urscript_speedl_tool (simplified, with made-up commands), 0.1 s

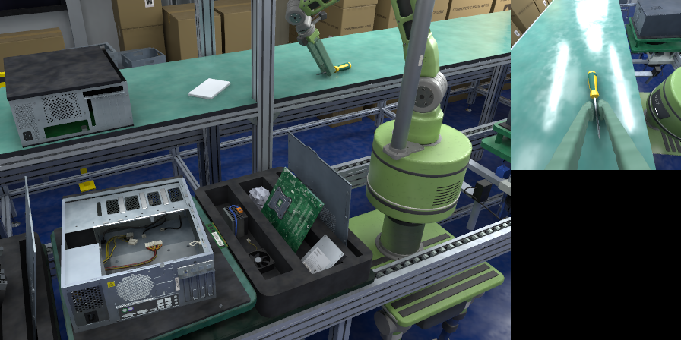R 301 687 1877, 47 82 34, 58 0 -81, 12. Camera 1846, 0 53 85, 100 0 0

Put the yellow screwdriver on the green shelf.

speedl(in_tool([0.000, 0.000, 0.000, 0.00, 0.00, 0.00]), a=5)
rq_move(211)
